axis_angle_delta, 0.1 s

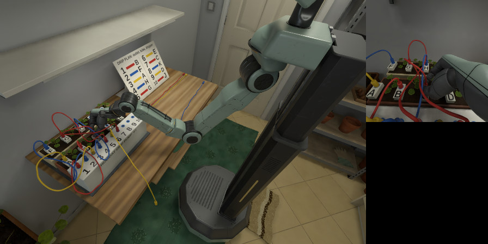R 666 354 932, 13 51 -85, 97 -26 0, 2, tips 20 41 149, 22 69 151, 8 54 76, -13 52 67. Base. Camera 79 674 1613, 27 -64 -72, -88 -46 9

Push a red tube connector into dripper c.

position: -0.1 -0.1 -0.1; gripper: 0.0; thumb: 0.1 0.1 0.0; index: 0.0 0.0 -0.1; middle: 0.0 0.0 0.0; ring: 0.0 0.0 0.0
base: 0.0 0.0 0.0
